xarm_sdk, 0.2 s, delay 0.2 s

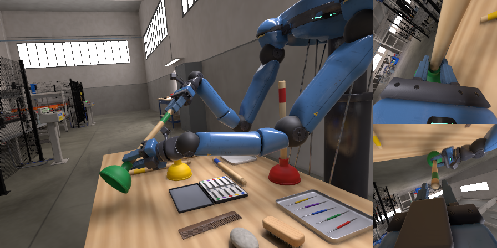R 605 -168 288, 68 50 -53, -47 86 20, 37. L 796 -31 139, 80 -53 -27, -46 -27 -85, 31. Base. Camera 781 710 367, -25 -95 -16, -96 27 -9
right.set_servo_cartesian([605.5, -168.0, 287.9, 159.8, 55.3, -168.0])
right.set_gripper_position(332)
left.set_servo_cartesian([796.2, -31.2, 139.3, -107.4, -27.5, -115.2])
left.set_gripper_position(282)
base.move(0.0, 0.0, 0.0)

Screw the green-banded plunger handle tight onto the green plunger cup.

right.set_servo_cartesian([568.0, -195.4, 316.1, 163.7, 56.0, -163.2])
right.set_gripper_position(398)
left.set_servo_cartesian([797.7, -36.7, 128.2, -122.9, -47.4, -97.7])
left.set_gripper_position(0)
base.move(0.0, 0.1, 0.0)
